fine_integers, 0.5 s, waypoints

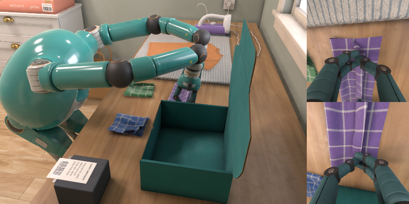R 622 -81 786, -17 0 -98, 98 9 -17, 0, tips 0 -4 145, 12 1 146, -12 2 147. L 624 105 786, -18 -1 -98, 98 -10 -18, 0, tips 0 2 144, 12 -5 147, -12 -1 145. Base. Camera 711 -1018 1382, -19 83 -53, 98 22 0
62194,-8116,78567,-20246,-22206,1749,0,0,-442,14488,1151,89,14646,-1151,231,14713,62388,10487,78567,-22351,-20320,2090,0,0,218,14425,1151,-505,14667,-1151,-100,14527,0,0,0

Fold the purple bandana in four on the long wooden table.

63132,-8477,78203,-20849,-22703,817,17,0,2442,12539,1152,-2319,13169,-1151,-2320,13219,63436,10922,78167,-22856,-20868,965,0,0,-2520,12511,1151,1865,13332,-1152,1988,13247,-10,-6,0
